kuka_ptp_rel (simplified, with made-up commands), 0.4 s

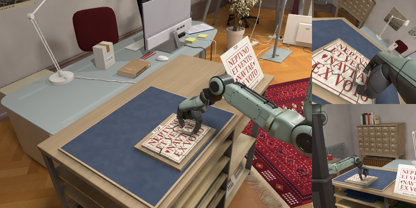R joints 38 -10 108 9 -63 -16, 442 -218 64, -1 0 -100, 92 -39 -1, 25, tips 19 26 148, 20 86 149, 8 54 76, -13 52 68. Torso joints 827. Base. Camera 275 681 777, 27 -79 -55, -96 -29 -5

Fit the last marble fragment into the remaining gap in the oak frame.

PTP_REL {A1 -0.02, A2 0.02, A3 -0.56, A4 0.04, A5 0.54, A6 -0.08}
GRIP(10.2)
